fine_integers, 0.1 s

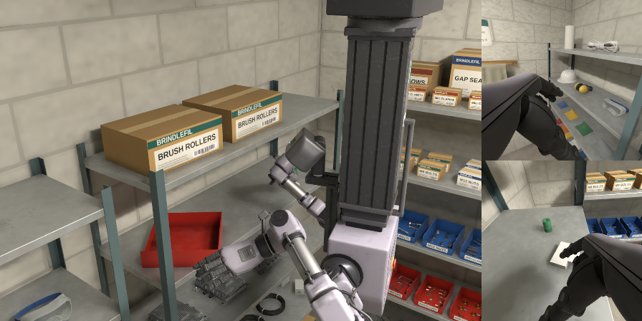R 524 -679 1425, 58 -18 -80, -49 -86 -15, 67, tips 15 -9 124, 26 102 125, 5 44 74, -11 40 66, -27 37 60. L 327 387 1674, 68 -10 -73, -41 -88 -26, 96, tips 15 12 123, 26 -105 124, 5 -106 125, -16 -106 122, -40 -102 103. Base. Camera -170 1283 2400, 39 -84 -38, -91 -41 -3
52350,-67878,142487,28433,-8242,9956,6706,1494,-913,12387,2558,10217,12543,500,4368,7373,-1128,3976,6562,-2702,3749,5960,32709,38680,167388,-27378,7486,-11239,9600,1502,1196,12309,2592,-10542,12444,500,-10618,12530,-1612,-10640,12165,-3973,-10205,10317,0,0,0

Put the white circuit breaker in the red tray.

49843,-72694,142515,27187,-8993,9935,6701,1502,-932,12436,2554,10212,12545,500,4370,7352,-1154,3966,6562,-2729,3743,5969,32708,38683,167378,-27375,7476,-11234,9600,1500,1195,12310,2591,-10540,12445,500,-10616,12531,-1613,-10642,12165,-3973,-10204,10318,0,1,0
